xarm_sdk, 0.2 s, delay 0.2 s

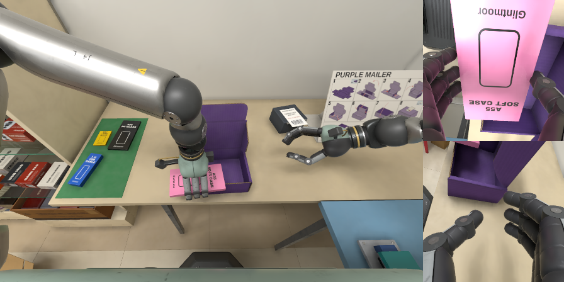R 456 -254 170, 19 83 -53, 90 7 43, 26, tips 0 -22 145, 23 21 147, 0 21 147, -23 21 147. L 377 46 111, 1 0 -100, 99 12 1, 85, tips 0 55 145, 23 -52 148, 0 -48 147, -23 -47 146. Base. Head 0 50. Camera 131 -2 593, 64 0 -77, 0 -100 0
right.set_servo_cartesian([456.1, -253.7, 169.6, 141.2, -46.9, 124.9])
right.set_gripper_position(174)
right.move_thumb(0.0, -22.3, 144.8)
right.move_index(23.0, 20.7, 146.8)
right.move_middle(0.0, 21.1, 146.9)
right.move_ring(-23.0, 21.1, 146.9)
left.set_servo_cartesian([377.2, 46.2, 111.4, 179.7, -0.2, 96.8])
left.set_gripper_position(571)
left.move_thumb(0.0, 54.7, 145.3)
left.move_index(23.0, -52.1, 147.7)
left.move_middle(0.0, -47.7, 146.7)
left.move_ring(-23.0, -46.8, 146.3)
base.move(0.0, 0.0, 0.0)
head.move(-0.1, 50.0)

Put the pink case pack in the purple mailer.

right.set_servo_cartesian([455.9, -253.5, 169.8, 141.2, -46.9, 124.9])
right.set_gripper_position(175)
right.move_thumb(0.0, -22.3, 145.0)
right.move_index(23.0, 21.4, 147.2)
right.move_middle(0.0, 20.6, 147.1)
right.move_ring(-23.0, 21.4, 147.1)
left.set_servo_cartesian([424.0, -9.3, 101.7, 179.6, -0.2, 93.5])
left.set_gripper_position(470)
left.move_thumb(0.0, 43.6, 145.8)
left.move_index(23.0, -51.7, 147.8)
left.move_middle(0.0, -41.9, 146.6)
left.move_ring(-23.0, -36.4, 145.8)
base.move(-0.1, 0.0, 0.0)
